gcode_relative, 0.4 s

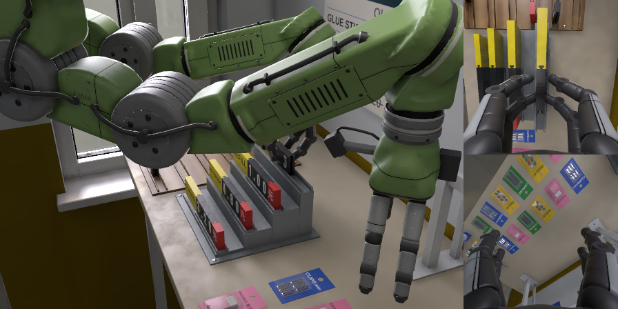R 337 -491 1051, 0 0 -100, 83 56 0, 126, tips 18 -74 147, 18 74 147, -18 74 147, -18 -74 147. L 476 -108 979, 5 26 -96, 97 -23 -1, 23, tips 19 19 146, 18 -19 147, -18 -13 145, -18 12 145. Base. Camera -81 -791 1429, 48 75 -46, 84 -55 -2

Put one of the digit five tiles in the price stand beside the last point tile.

T2 G91 G1 X0.3 Y1.2 Z19.8 A0.0 B0.0 C0.0 S28.4
T2 M100 (thumb) 0.0 3.1 0.0
T2 M100 (index) 0.0 -2.7 0.3
T2 M100 (middle) 0.0 -11.6 3.6
T2 M100 (ring) 0.0 11.5 3.6
